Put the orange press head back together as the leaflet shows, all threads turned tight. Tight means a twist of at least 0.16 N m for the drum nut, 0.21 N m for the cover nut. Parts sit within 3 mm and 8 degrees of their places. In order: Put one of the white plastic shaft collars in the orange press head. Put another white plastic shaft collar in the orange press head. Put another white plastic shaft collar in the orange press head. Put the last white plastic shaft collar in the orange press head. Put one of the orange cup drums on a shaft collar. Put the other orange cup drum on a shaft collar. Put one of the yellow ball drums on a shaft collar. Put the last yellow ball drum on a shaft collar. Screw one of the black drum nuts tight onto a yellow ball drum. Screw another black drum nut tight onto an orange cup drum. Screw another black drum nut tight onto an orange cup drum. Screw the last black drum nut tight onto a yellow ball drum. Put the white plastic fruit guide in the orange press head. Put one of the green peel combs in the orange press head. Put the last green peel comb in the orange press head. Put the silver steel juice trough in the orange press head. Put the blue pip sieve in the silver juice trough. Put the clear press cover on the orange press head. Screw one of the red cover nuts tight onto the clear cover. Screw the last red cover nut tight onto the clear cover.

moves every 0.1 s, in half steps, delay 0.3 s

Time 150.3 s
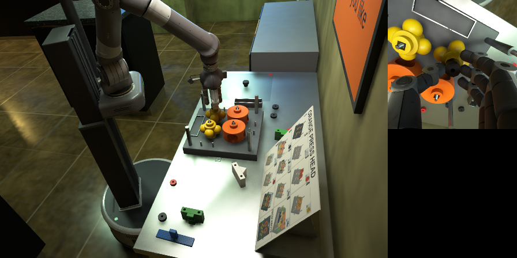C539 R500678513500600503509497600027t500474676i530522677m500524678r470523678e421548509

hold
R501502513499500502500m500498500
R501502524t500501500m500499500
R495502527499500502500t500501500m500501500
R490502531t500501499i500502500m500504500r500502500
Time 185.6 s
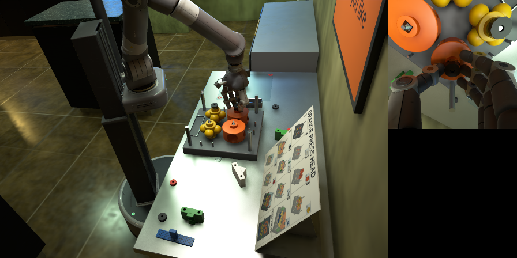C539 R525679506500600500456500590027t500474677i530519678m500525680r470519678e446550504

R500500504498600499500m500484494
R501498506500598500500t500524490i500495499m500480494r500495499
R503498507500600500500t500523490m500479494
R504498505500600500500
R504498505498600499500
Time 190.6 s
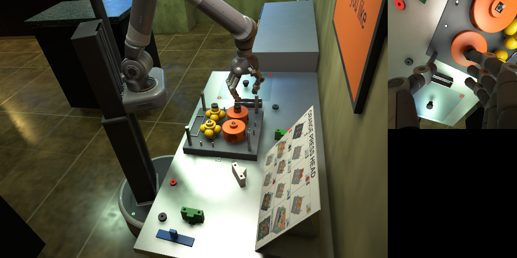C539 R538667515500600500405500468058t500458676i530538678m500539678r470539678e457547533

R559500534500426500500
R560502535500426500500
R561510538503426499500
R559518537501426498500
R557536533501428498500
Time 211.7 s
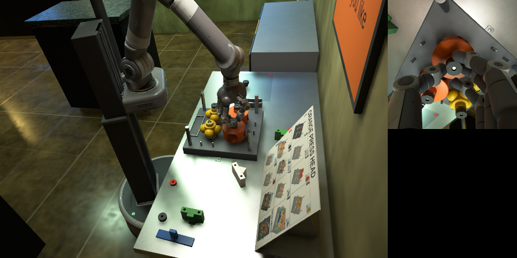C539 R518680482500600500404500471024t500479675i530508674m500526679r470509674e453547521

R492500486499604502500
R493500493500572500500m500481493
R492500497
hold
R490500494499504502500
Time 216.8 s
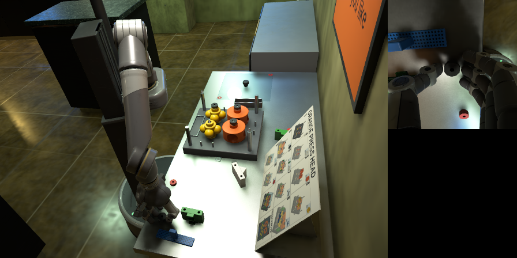C539 R443708392500600500411500545032t500471675i530526678m500526678r470526677e440576468

Rt500509497
Ri500496499m500492498r500496499
R499494502t500507498m500491498
R499484502m500490498r500498500
R500474500
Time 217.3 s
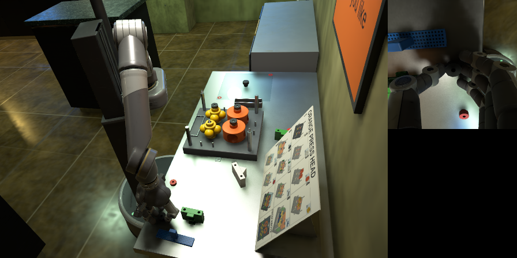C539 R443708392500600500411500545027t500476674i530520677m500526678r470520677e440576468

R500468500i500499500m500489497
R501470498
R500476500t500505499
R500486500m500490497
Rt500504499i500501500
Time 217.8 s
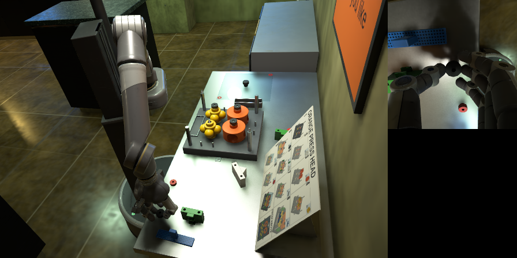C539 R443701392500600500411500545027t500476674i530518676m500526679r470519676e440572471

Ri500501501m500492498r500501501
Rt500503500
R502500504500498500500i500501501
R511494521500484500500t500503500m500493498r500501500
R519486541500466500500t500502499i500501500m500494498
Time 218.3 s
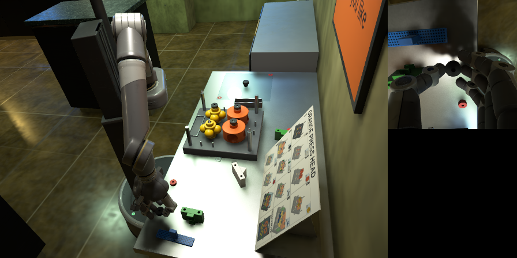C539 R443700392500600500411500545028t500475675i530519677m500526678r470519677e440572471

R529478559500450500500t500502499i500502500r500502500
R537474573502440501500t500501500m500495499
R542472583501432503500m500496499e488450554
R545470590501426503500t500503499m500495499
R544468591502424501500t500505499i500499500r500499500
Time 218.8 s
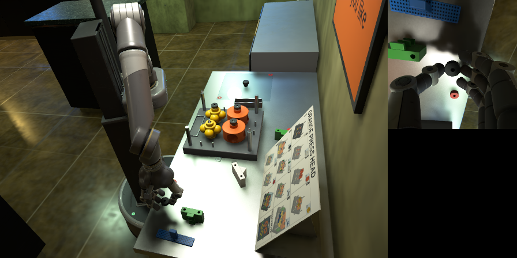C539 R450696405499600500400499510029t500473676i530520677m500525678r470521677e439563480

R547470591502424501500
R547470591502424501500m500494499
R546470592502424501500m500494499
R544470591500424500500t500502499m500495498
R544470591500424500500t500501499i500501500r500501500
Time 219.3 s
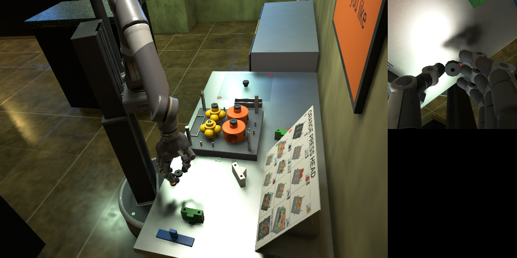C539 R463687430498600498420497440028t500474676i530520677m500525679r470521677e436550497

R547468591502426501500t500501500m500496499
R545470590502426501500
R545472590502424501500t500504499m500495499
R544470591500424500500t500505499i500499500r500499500
R547472591500426500500
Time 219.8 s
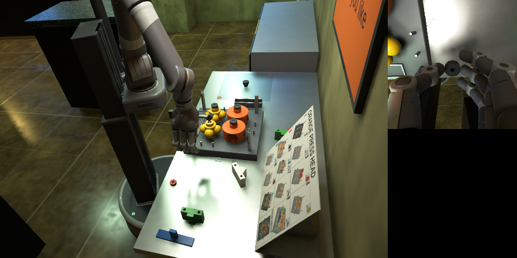C539 R475679455499600496481496402029t500473676i530521677m500525678r470521677e432543516

R545476587500428500500t500503499
R540482579501432498500
R535488569503442499500t500502499i500501500m500496499r500501500
R526500552502456501500t500501499
R518512535502470501500
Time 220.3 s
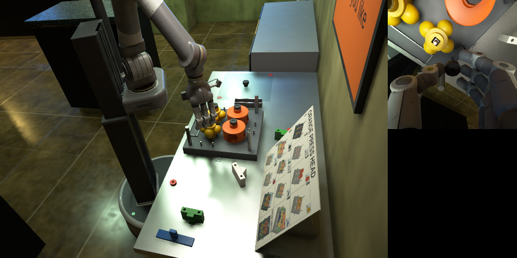C539 R488672480502600495550494414028t500474676i530520677m500525678r470520677e428539531

R510510518501486498500t500502500
Rt500505499i500499500m500495499r500499500
Rt500507498i500498500m500494498r500498500
hold
Rt500505499i500499500r500499500
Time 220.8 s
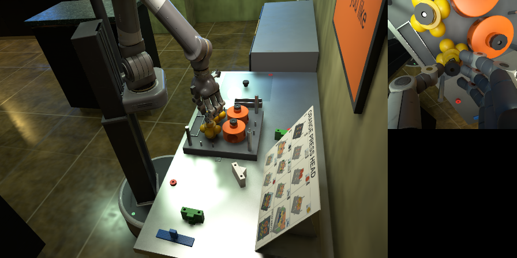C539 R492673489503600495570495429029t500473676i530521677m500525678r470521677e428539533

Rt500503499m500494498
R499504497502500501500t500501500i500501500m500495499r500501500
R500512496503500502500i500502500r500502500
R501516494502500504500t500501500m500496499
R500516496
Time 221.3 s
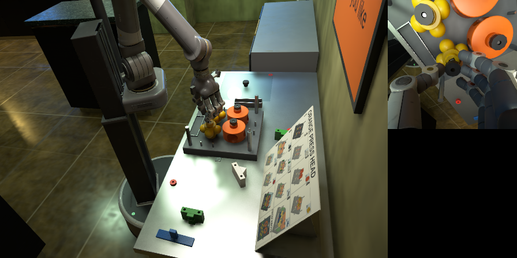C539 R492673489503600496570495429028t500474676i530519677m500525678r470520677e428539532

R500514500
R499512502t500503499m500495498
R499508502m500495499
R500504500i500499500r500499500
R500502500500522500500
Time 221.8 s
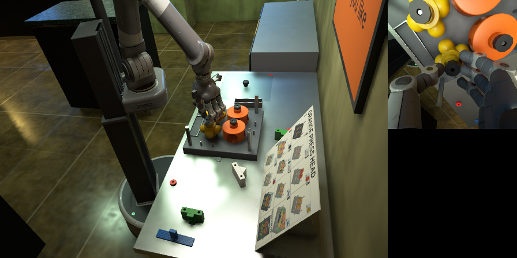C539 R492677488501600497570497429029t500473676i530521677m500525678r470522677e431540528

R500500500500560500500
R500500500500584500500
R502500501500592500500e503502492
R502500501500590500500
R500500500500558500500t500502500i500501501m500496499r500501501
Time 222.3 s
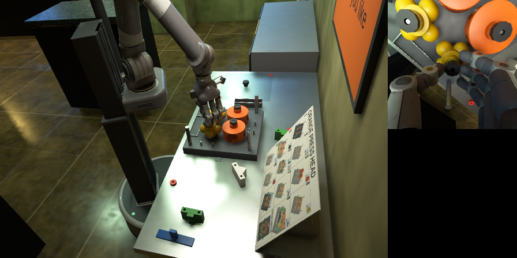C539 R492678488500600497537497407028t500474676i530520677m500525679r470521677e432540528

Rt500501500
Rm500497499r500501500
hold
R500500500500500500500m500498500
R504502490501502498500t500501500m500499500
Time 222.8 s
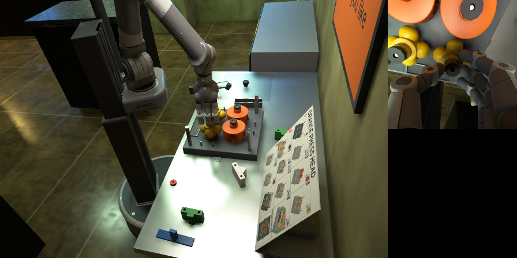C539 R492678488499600497495497400027t500474676i530521678m500524678r470522678e432540527

R508504479503500499500t500499500i500501500m500501500r500501501
R518502476503500499500t500499500i500502500m500503500r500502501
R525502475t500499499i500504500m500505500r500504500
R524502470501500498500t500500499i500505500m500505500r500505500
R517500461i500507500m500504500r500506500
R504500455
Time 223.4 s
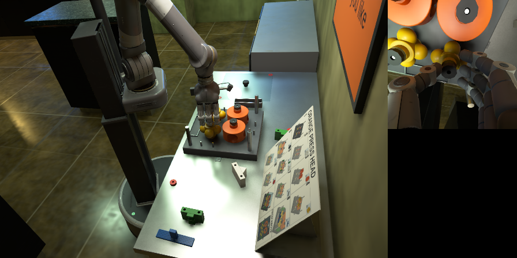C539 R495678485499600499494499400035t500467677i530522678m500525679r470523678e435541522

R488500455t500504499
R471500468t500504498
R457500485
R453502504t500501499
R458502518t500498501
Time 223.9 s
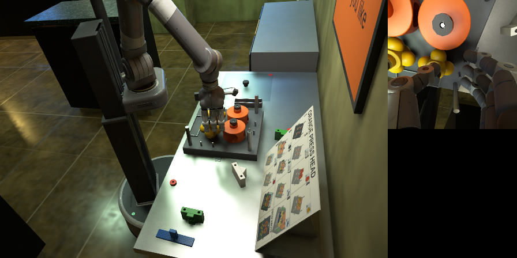C539 R497678475500600500494500400040t500467676i530529678m500530679r470529678e436543518

R469502530t500495502
R481502538t500493502
R498502541t500491503
R517502541t500489503
R533502530t500489503
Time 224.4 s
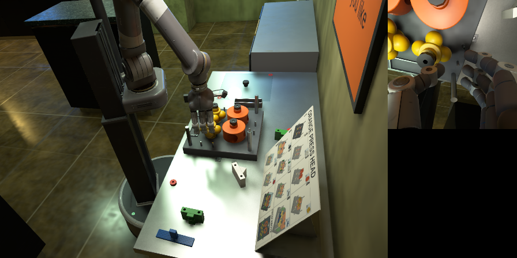C539 R487678477500600500494500400032t500475674i530530678m500530679r470529678e431540524

R546500517t500490502
R545500500
R538500488t500499500
R528500478t500502500
R521500466t500504499
